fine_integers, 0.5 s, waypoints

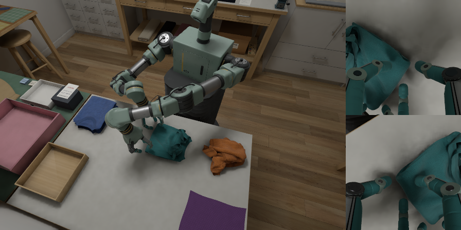R 429 -38 49, -4 38 -92, 74 64 23, 46, tips 0 -31 146, 27 15 146, -26 16 146. L 569 -3 52, -14 35 -93, 95 -22 -23, 46, tips 0 31 147, 27 -16 147, -27 -15 146. Base. Camera 822 334 863, -49 -32 -81, -55 84 0
42908,-3807,4874,-11598,-26644,-4995,4578,0,-3119,14648,2663,1544,14619,-2649,1552,14612,56938,-346,5232,-21960,-16813,-1417,4613,0,3117,14677,2659,-1562,14671,-2708,-1548,14635,0,0,0

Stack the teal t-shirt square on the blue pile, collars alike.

42826,-3294,1994,-11502,-26620,-5044,3735,0,-2767,14651,2448,1436,14621,-2437,1446,14612,56774,168,2035,-21955,-16796,-1444,3728,0,2753,14679,2342,-1353,14673,-2482,-1443,14633,3,-7,3
